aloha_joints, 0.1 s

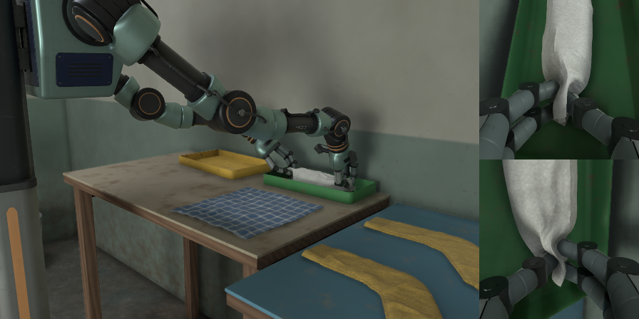R joints 46 4 41 19 -55 -23, 762 -228 43, 54 21 -82, 80 19 57, 0, tips 0 -9 146, 12 6 147, -12 6 147. L joints 41 -13 42 27 -51 -3, 714 -24 43, 47 -56 -68, -88 -20 -44, 0, tips 0 10 146, 12 -8 147, -12 -6 147. Torso joints 756. Base. Camera -186 -1050 382, 55 81 -22, 83 -56 0
[0.711, -0.228, 0.737, 0.479, -0.892, -0.045, 0.00, 0.000, 0.010, 0.146, 0.012, -0.008, 0.147, -0.012, -0.006, 0.147, 0.796, 0.067, 0.719, 0.337, -0.962, -0.404, 0.00, 0.000, -0.009, 0.146, 0.012, 0.006, 0.147, -0.012, 0.006, 0.147, 0.756, 0.000, 0.000, 0.000]

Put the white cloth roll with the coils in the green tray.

[0.777, -0.248, 0.652, 0.362, -0.973, 0.121, 0.00, 0.000, -0.006, 0.138, 0.012, 0.005, 0.141, -0.012, 0.007, 0.141, 0.860, 0.050, 0.621, 0.240, -1.030, -0.345, 0.00, 0.000, 0.008, 0.138, 0.012, -0.007, 0.141, -0.012, -0.007, 0.141, 0.756, 0.000, 0.000, 0.000]
